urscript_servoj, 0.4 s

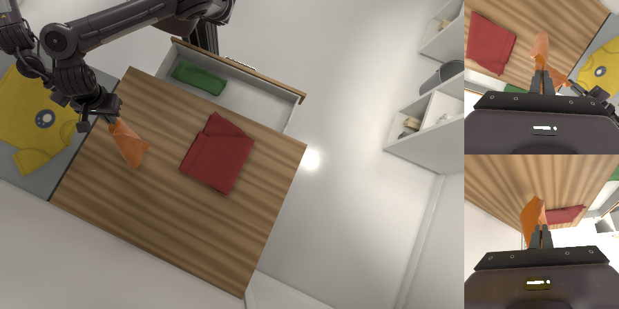R joints 105 49 -97 102 -51 27 74, 526 -53 1108, 9 67 -74, -99 14 0, 3. L joints 146 8 -133 74 -75 55 -15, 554 103 1250, 12 0 -99, 36 -93 4, 4. Torso joints 752. Base. Camera 637 533 2011, -18 -8 -98, -42 91 0
servoj([1.8319, 0.8537, -1.6889, 1.7815, -0.8945, 0.4781, 1.2934]) # right
rq_move(249) # right
servoj([2.5531, 0.1361, -2.3186, 1.2895, -1.3055, 0.9683, -0.2539]) # left
rq_move(245) # left
set_torso([0.752])
set_base([0.000, 0.000, 0.0000])

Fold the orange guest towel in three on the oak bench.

servoj([1.9834, 0.7015, -1.7578, 1.5931, -1.1064, 0.5827, 1.1859]) # right
rq_move(255) # right
servoj([2.5100, 0.0970, -2.3587, 1.2113, -1.3224, 1.0033, -0.0357]) # left
rq_move(255) # left
